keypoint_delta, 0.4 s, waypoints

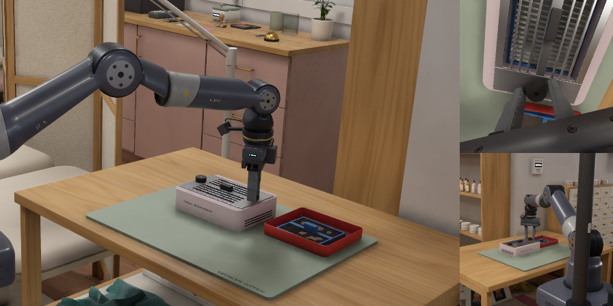R 91 606 1633, 0 100 1, 19 -1 98, 34. Camera 688, 2 30 95, 100 -6 0

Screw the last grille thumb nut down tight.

R500500500507500533493500467
